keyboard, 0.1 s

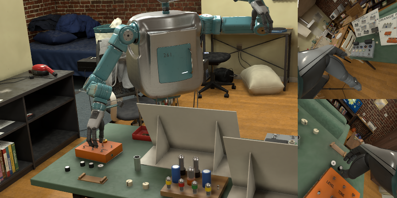R -261 701 1598, 1 100 0, -42 0 -91, 32, tips 15 23 125, 24 70 125, 6 70 126. L 515 315 1960, 0 100 0, -41 0 91, 96, tips 15 12 123, 21 -106 124, 4 -106 125. Base. Camera 807, -2 31 95, 100 6 0

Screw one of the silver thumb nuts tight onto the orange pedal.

R> f4 s9 e9 x1
